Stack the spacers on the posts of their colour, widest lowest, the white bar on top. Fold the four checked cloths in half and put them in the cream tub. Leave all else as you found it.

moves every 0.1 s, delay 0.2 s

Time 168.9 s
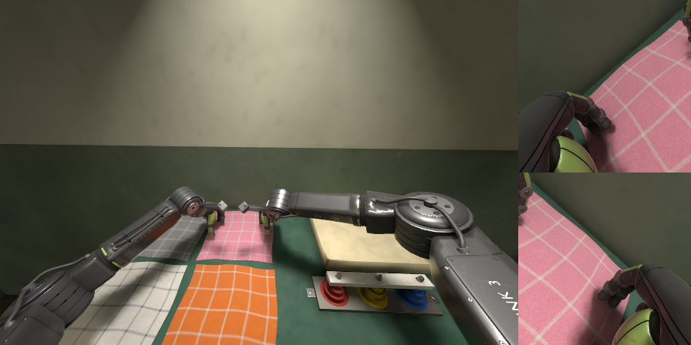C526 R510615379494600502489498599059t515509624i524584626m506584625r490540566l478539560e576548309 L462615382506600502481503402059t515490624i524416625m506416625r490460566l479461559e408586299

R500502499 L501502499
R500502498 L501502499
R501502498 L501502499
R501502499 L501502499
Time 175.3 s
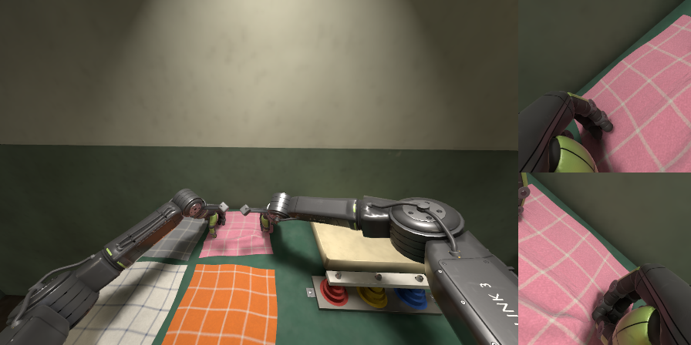C526 R510619381493600501489498599000t516549619i522556623m505551621r490541558l479541553e575551310 L462618383507600500481501402049t515485625i524421626m506421626r490460566l478461559e409587300

Ri499490497m500494498r499501498 Lt500499500
Rt502513494m500494497l500501499 Lt500502500
Lt500503500
R500503498i498490496m500494497
Rr500501500
Lm500496500
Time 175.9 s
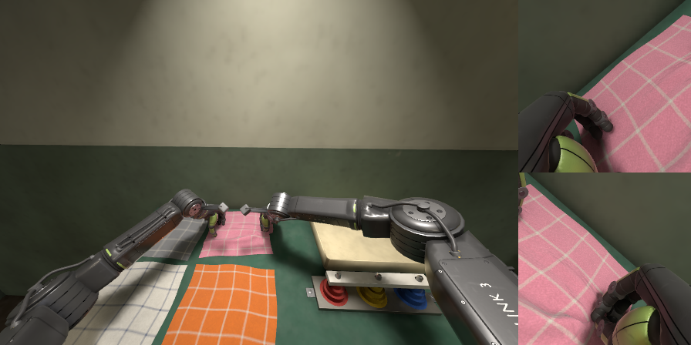C526 R510619381493600501490498599000t516549620i523555624m506550622r490543556l478542551e575551310 L462618383507600500481502402048t515484624i524421626m506422625r490460566l478461559e409587300

Rt502514493m500494497
hold
L501503499
Ri498489496
Lt500501500m500497501
R499502498 L500503499
R499503498m499493497
Lt500502501
Rt501515493
hold
Ri497489496
hold
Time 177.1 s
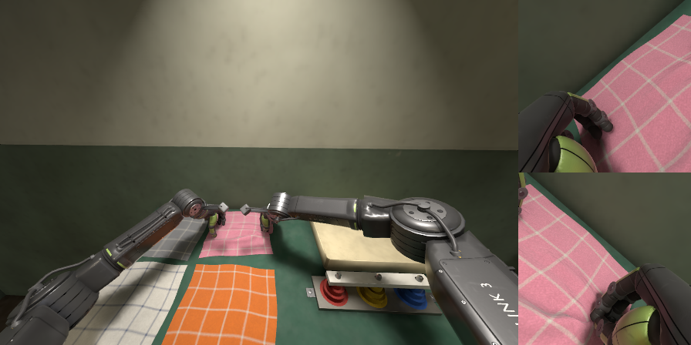C526 R510619381493600501490498599000t517549620i523554624m507549622r490543556l478542551e575551310 L462618383507600500481501402048t515484625i524421626m506421625r490460566l478461559e409587300

Lm501498501
Rt501516492i498488495m499493496 Lt501503500
R500503499
hold
R499502498 Lt500503500m500498501
hold
R499503498
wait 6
Lm499498501
hold
hold
L500503498
hold
hold
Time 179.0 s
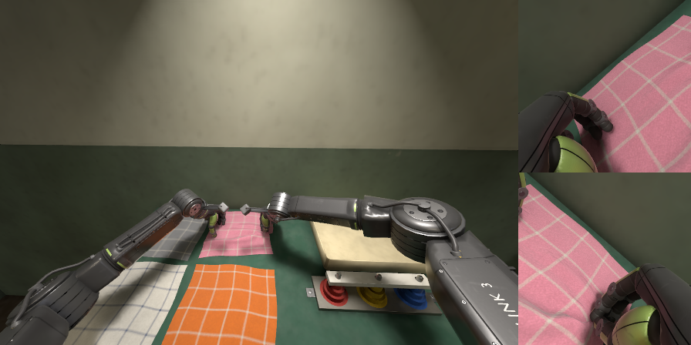C526 R510618381494600501490498599000t517549620i524554624m507549622r490543556l478542551e575551310 L462618383507600500481502402049t515485625i524421626m506422626r490460566l478461559e409587300

R499502498 Lm501498501
hold
R499503498
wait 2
Lt499501499
L500504499m500498500
hold
Lt500499500
L500503498t500499501
hold
Lt500499501
hold
Lt500499500
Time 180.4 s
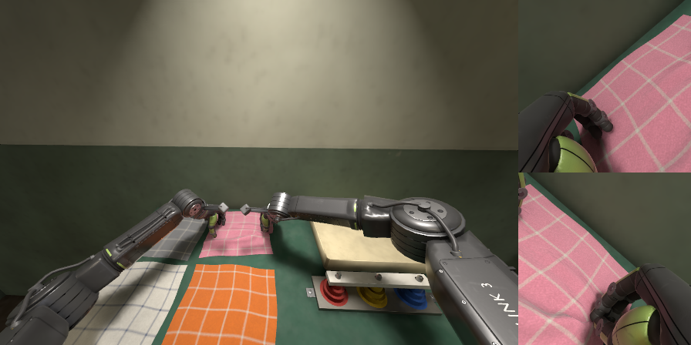C526 R510618381493600501490498599000t517549620i524554624m507549622r490543556l478542551e575551310 L462618383507600500481501402049t515485625i524421626m506421625r490460566l478461559e409587300

Lm500499501
hold
hold
L500503499
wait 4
L500501499t500498500m501499501
L500500499t500504500i500496499m501494501
L501499499500501502500m500493501
L502499499500502504500t500505500m500492501
L502499499500502504500m500493500
hold
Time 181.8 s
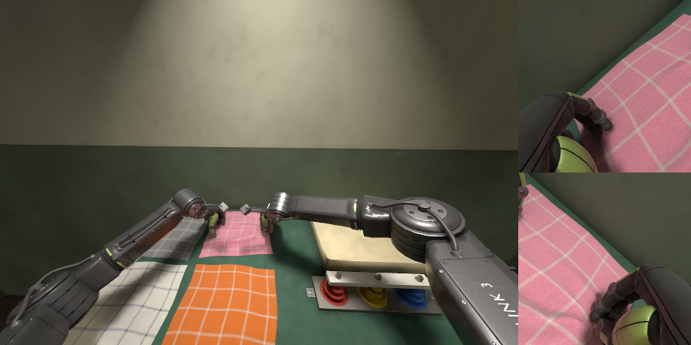C526 R510618381494600501490498599000t517548620i524554624m507549622r490543556l478542551e575551310 L462618383505600500480501402055t515488624i524418625m507418626r490460566l478461559e409586300

hold
Lm500499500
hold
Lm500501500
hold
Lm499502500
L500500499
L500502499m500503499
hold
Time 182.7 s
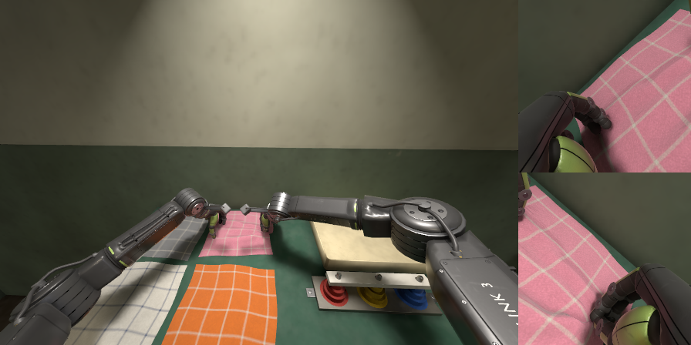C526 R510618380493600501490498599000t517548620i524554624m507549622r490543556l478542551e575551310 L462618383502600500479500402059t515490624i524417625m506414626r490460566l478461559e410586300

L500502499
L500502499m500502500
L500503499
Lm500502500
hold
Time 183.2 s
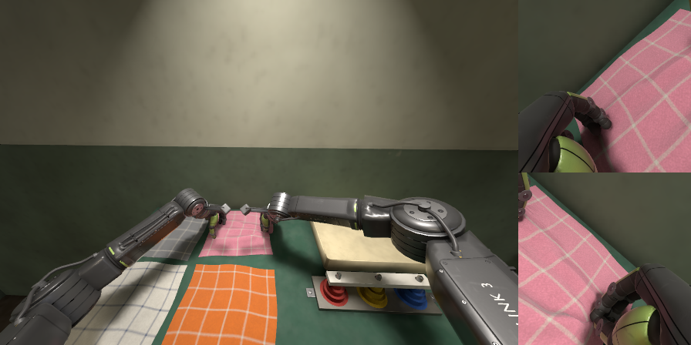C526 R510618381493600501490498599000t517548620i524554624m507548622r490543556l478542551e575551310 L462618383502600500479500402058t515490624i524417625m506416625r490460566l478461559e410586300

hold
L500502499m500502501
hold
Lt500499500
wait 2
L500499498
L500496499
L500496503
L501497506500500499500m500499500
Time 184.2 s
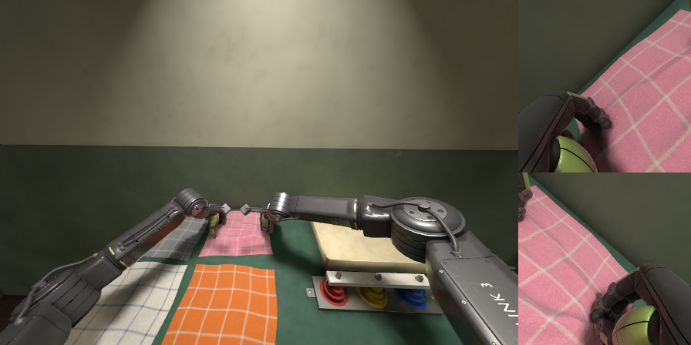C526 R510618381493600501490498599000t517548620i524554624m507548622r490543556l478542551e575551310 L462618383502600500479501402057t515490624i524417625m506417626r490460566l478461559e410586300

L502498504
hold
L500499500
hold
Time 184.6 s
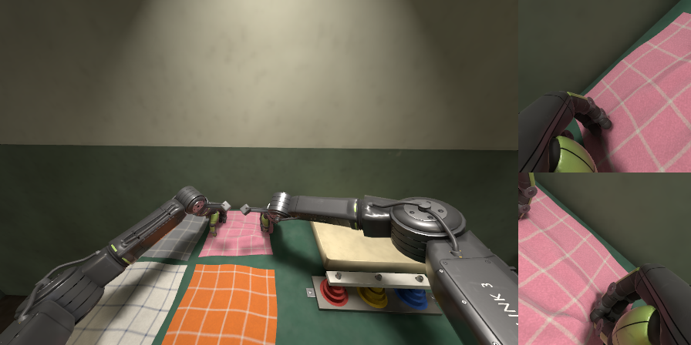C526 R510618380493600501490498599000t517548620i524554624m507548622r490543556l478542551e575551310 L463617384503600500479500402057t515490624i524417625m506417626r490460566l478461559e411586301

hold
L500500499
L500501499
L500502499
L501502499
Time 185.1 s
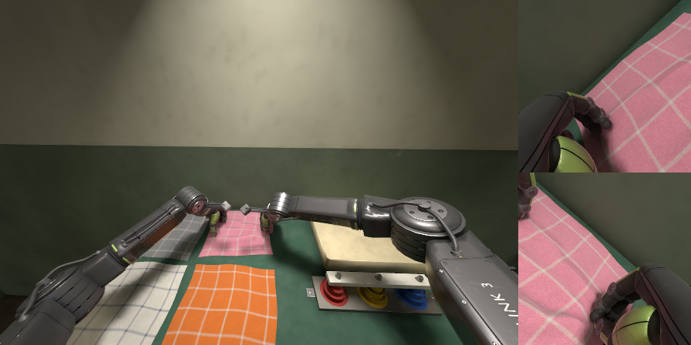C526 R510618380493600501490498599000t517548620i524554624m507548622r490543556l478542551e575551310 L463617385503600500479500402057t515489624i524417625m506417626r490460566l478461559e411586301

L501502499
hold
L500503499m500499500
hold
hold
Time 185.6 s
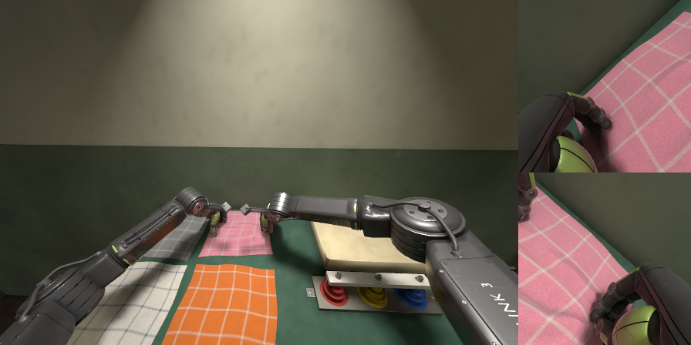C526 R510618381493600501490498599000t517549620i524554624m507548622r490543556l478542551e575551310 L463618385503600500479501402057t515490624i524417625m506417625r490460566l478461559e411586301

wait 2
L500502499t500495500i500506500m500504500
Lm500505500
hold
Lt500495500i500505500m500505500
Lm500505500
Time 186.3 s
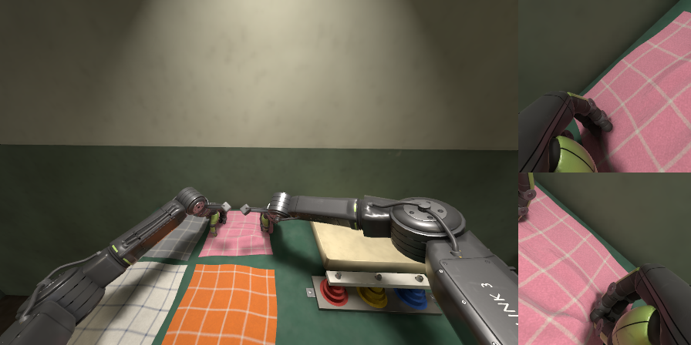C526 R510618381493600501490498599000t517549620i524554624m507548622r490543556l478542551e575551310 L463618385503600500479501402053t515489624i524423625m506419625r490460566l478461559e411586301

Li500504500m500505500
L500503499t500499500i500504500m500505500
Li500504500m500505500
Li500504500m500505500
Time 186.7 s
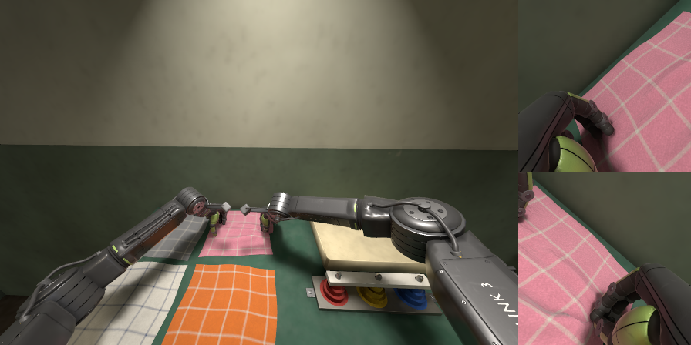C526 R510618381493600501490498599000t517549620i524554624m507548622r490543556l478542551e575551310 L463618385503600500479501402048t515488625i524427625m506422625r490460566l478461559e411586301

L500502499i500504500m500505500
Li500504500m499500500
L500503498i500504500
Li500504500m500499500
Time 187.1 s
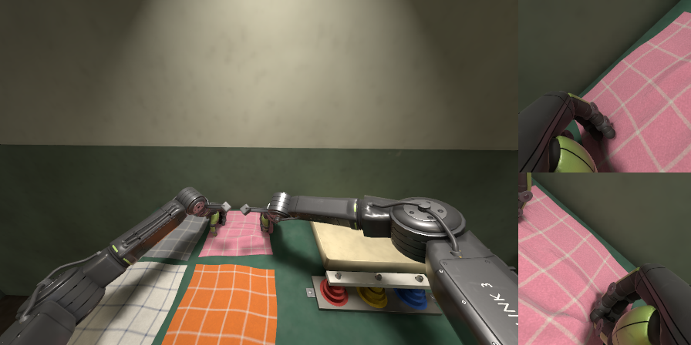C526 R510618381493600501490498599000t517549620i524554624m507548622r490543556l478542551e575551310 L463618385503600500479501402045t515488625i524433625m506424625r490460566l478461559e411586301

Li500504500
Li500504500
Li500504500
Li500504500
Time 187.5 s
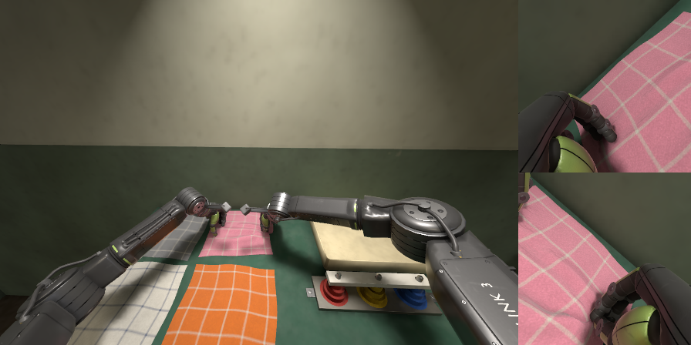C526 R510618381493600501490498599000t517549620i524554624m507548622r490543556l478542551e575551310 L463618385503600500479501402042t515488624i524437625m506423625r490460566l478461559e411586301

Li500504500
Li500504500
Li500504500
Li500504500
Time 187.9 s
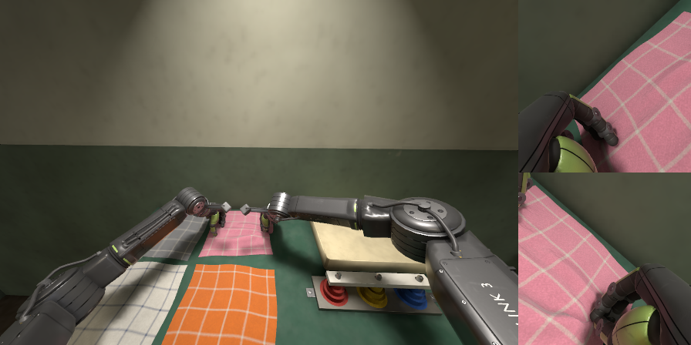C526 R510618381493600501490498599000t517549620i524554624m507548622r490543556l478542551e575551310 L463618385503600500479501402040t515488624i524442625m506423625r490460566l478461559e411586301

Li500505500
Li500505500
Li500505500
Li500505499
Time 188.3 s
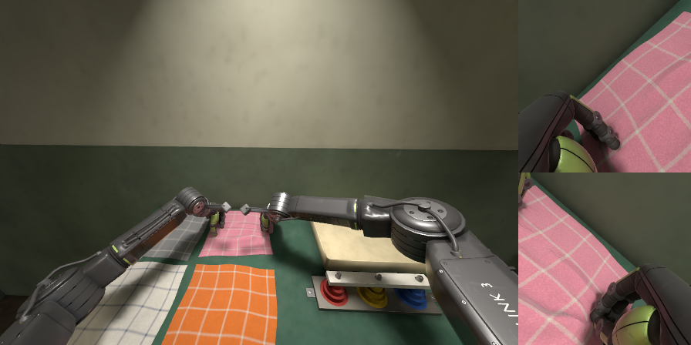C526 R510618381493600501490498599000t517549620i524554624m507548622r490543556l478542551e575551310 L463618385503600500479501402037t515488624i524448625m506423625r490460566l478461559e411586301

Lt500492500i499502499m500502500
Lt501481497i498506497m500508498r500500498l501500498
Lt502470494i497509496m499513497r500500497
Lt503468492i496511495m499514496l501500497
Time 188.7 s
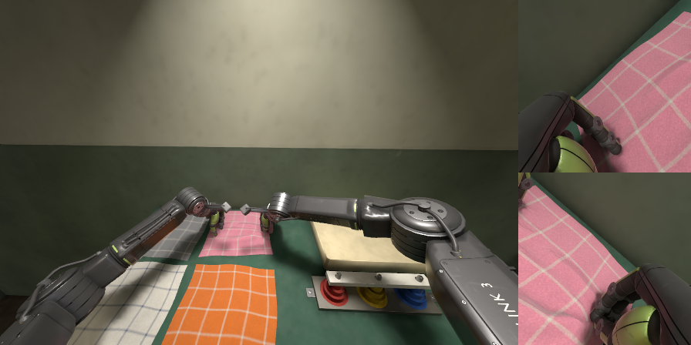C526 R510618381493600501490498599000t517549620i524554625m507548622r490543556l478542551e575551310 L463618385503600500479501402031t515485624i523453624m506425625r490460566l479461559e411586301

L500501500t502476493i497510496m500511497r500500497
Lt501485495m500508498r500500497l501500498
Li500510495r500500497l500500498
Lt503485495m500505500r500500497l500500498
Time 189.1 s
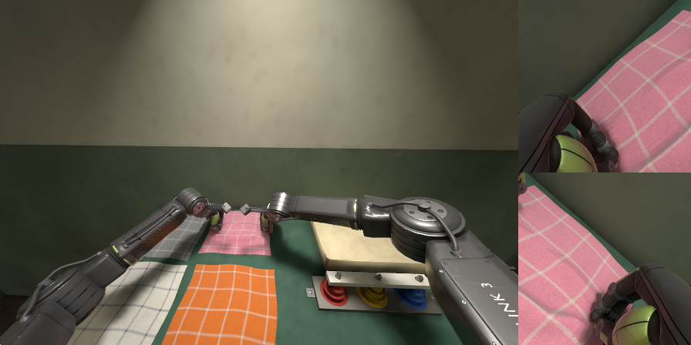C526 R510618381493600501490498599000t517549620i524554624m507548622r490543556l478542551e575551310 L463618385503600500479500402000t514463621i520456623m506441621r490460562l479461556e411586301

R500499499500500500500 L500499499t501503504i503497502m501497505r500500505l500500504
L501499499t501503504i502497501m501497504
Lt501500503m500499504
Lt501497501m500502501
